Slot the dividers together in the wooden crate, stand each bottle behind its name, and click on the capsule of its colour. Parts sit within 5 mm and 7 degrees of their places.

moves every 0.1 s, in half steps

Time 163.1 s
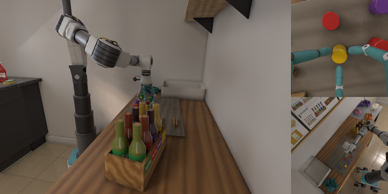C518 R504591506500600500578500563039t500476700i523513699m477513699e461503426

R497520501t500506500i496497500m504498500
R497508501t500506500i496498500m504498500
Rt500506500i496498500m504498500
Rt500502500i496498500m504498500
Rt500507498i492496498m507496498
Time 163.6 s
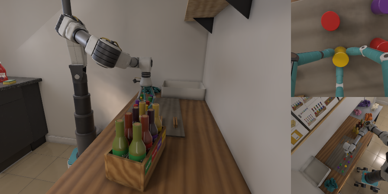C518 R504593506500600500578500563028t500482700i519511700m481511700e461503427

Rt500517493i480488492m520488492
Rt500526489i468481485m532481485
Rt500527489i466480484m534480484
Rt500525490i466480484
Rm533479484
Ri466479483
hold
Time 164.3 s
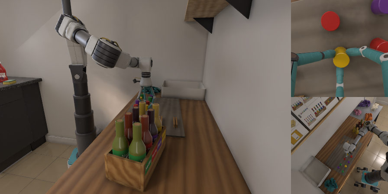C518 R504593506500600500578500563024t500486698i517511699m483511699e461503427

hold
R497480501
R498458499
R501430480
R503412459
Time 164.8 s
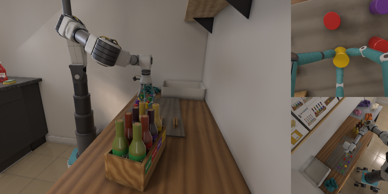C518 R504588505500600500578499563024t500485698i517511699m482511699e460501425

R504404430
R504408408
R506418394
R508426386
R508432381
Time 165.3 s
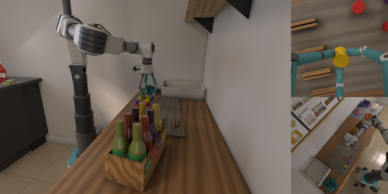C518 R506569485501600501578499563024t500485698i517511699m482511699e450489412

R508436377
R510440377m534480484
R508442377
R510442377
R510438377497500501500
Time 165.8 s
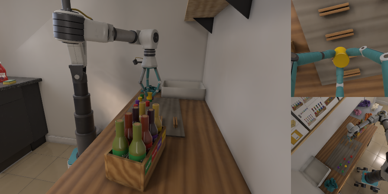C518 R508557458500600501578499563024t500485698i517511699m483511699e435479402

R510438377
R509436379
R507438378
R507436378
R508438377
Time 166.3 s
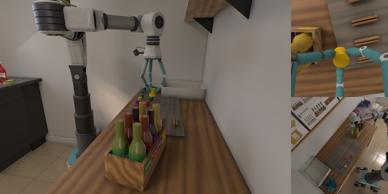C518 R511544431500600500578500563024t500485698i517511699m483511699e425474398

R508440377
R508444381t500524491m534480483
R506450389
R506462409
R502476434
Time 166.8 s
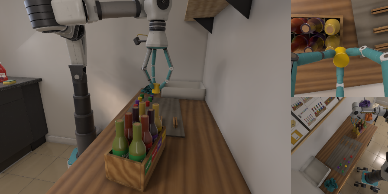C518 R513533406500600501578500563024t500485699i517510699m483511699e421471397

R501488462
hold
hold
hold
hold
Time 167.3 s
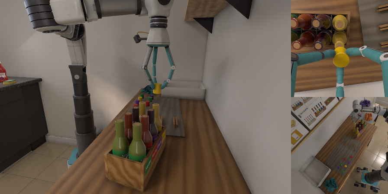C518 R513532400500600500578500563024t500485699i517510699m483511699e422471397

Ri465481483m533479484
hold
hold
R496496504
hold
hold
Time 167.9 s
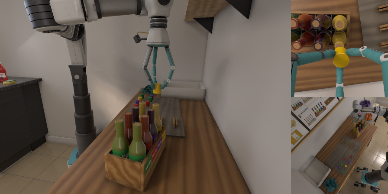C518 R513532401500600500578500563024t500485699i517511699m482511699e421471397

hold
R497510501501500498500
R496526500502500496500
R492540498504500496500t500523492i466479483m534481484
R490544497505500494500
